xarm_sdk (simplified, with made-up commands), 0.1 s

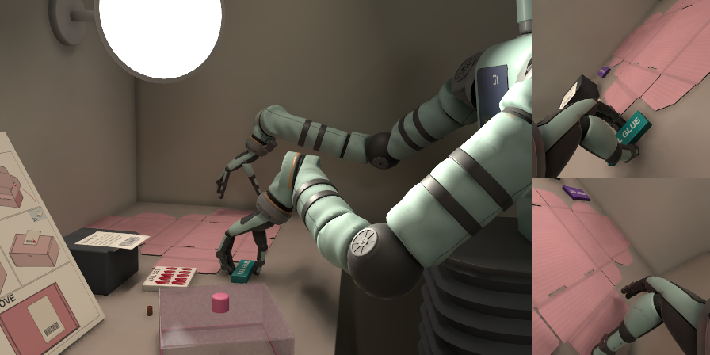R 607 -422 841, -11 -1 -99, 99 9 -11, 81, tips 13 -10 103, 18 89 104, 3 90 105. L 507 -7 793, 0 0 -100, -100 1 0, 32, tips 13 -18 105, 17 -62 105, 4 -62 105. Base. Camera 326 883 1120, 16 -97 -17, -99 -17 3
right.set_servo_cartesian([606.8, -421.8, 840.8, -173.8, -0.1, 95.1])
right.set_gripper_position(850)
right.move_thumb(12.6, -10.4, 103.3)
right.move_index(17.8, 89.0, 104.3)
right.move_middle(3.4, 89.6, 105.3)
left.set_servo_cartesian([507.4, -7.2, 792.6, 179.9, 0.0, -90.6])
left.set_gripper_position(335)
left.move_thumb(13.1, -17.7, 104.7)
left.move_index(17.4, -61.8, 105.1)
left.move_middle(3.7, -62.3, 105.2)
base.move(0.0, 0.0, 0.0)

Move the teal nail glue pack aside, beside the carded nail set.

right.set_servo_cartesian([606.9, -421.5, 840.9, -173.8, 0.0, 95.1])
right.move_thumb(12.6, -10.3, 103.3)
left.set_servo_cartesian([507.3, -7.2, 792.8, 179.9, 0.0, -90.6])
left.set_gripper_position(249)
left.move_thumb(13.1, -22.7, 104.7)
left.move_index(17.4, -57.8, 105.1)
left.move_middle(3.7, -57.3, 105.2)
base.move(0.1, 0.1, 0.0)
